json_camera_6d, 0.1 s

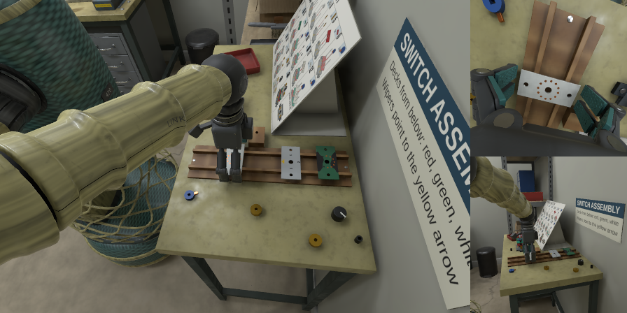R -2 6 625, 9 60 80, 12 -80 58, 108. Camera 521, -8 -60 -80
{"arm": {"position": [-0.002, 0.006, 0.625], "rotation": [-0.989, -0.049, 0.143, 0.124, -0.802, 0.584], "gripper": 0.108}}

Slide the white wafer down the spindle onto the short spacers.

{"arm": {"position": [-0.002, 0.006, 0.625], "rotation": [-0.988, -0.048, 0.143, 0.124, -0.802, 0.585], "gripper": 0.090}}
